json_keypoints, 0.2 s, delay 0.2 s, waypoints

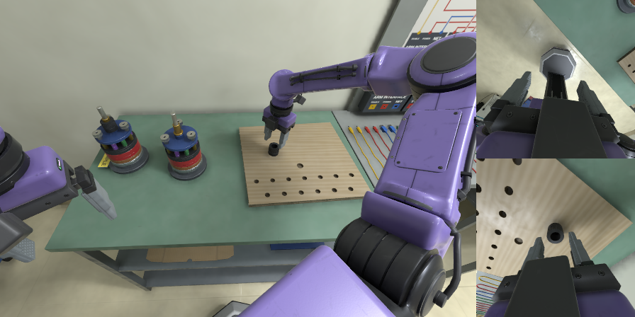R 481 -452 85, 0 0 -100, 98 21 0, 51. L 349 85 307, 0 0 -100, 0 -100 0, 94. Base. Head -34 49. Camera 114 -44 591, 55 -37 -75, -57 -83 0
{"right": {"points": [480.6, -452.2, 205.1, 446.3, -459.9, 85.0, 515.9, -445.0, 85.2]}, "left": {"points": [348.7, 84.9, 426.6, 348.8, 27.9, 306.7, 348.7, 141.9, 306.6]}, "base": [0.0, 0.0, 0.000], "head": [-0.600, 0.848]}

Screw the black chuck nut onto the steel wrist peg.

{"right": {"points": [479.6, -455.5, 173.5, 445.3, -463.1, 53.4, 514.8, -448.3, 53.6]}, "left": {"points": [348.8, 84.7, 426.6, 349.0, 27.7, 306.6, 348.9, 141.7, 306.6]}, "base": [0.0, 0.0, 0.001], "head": [-0.595, 0.847]}
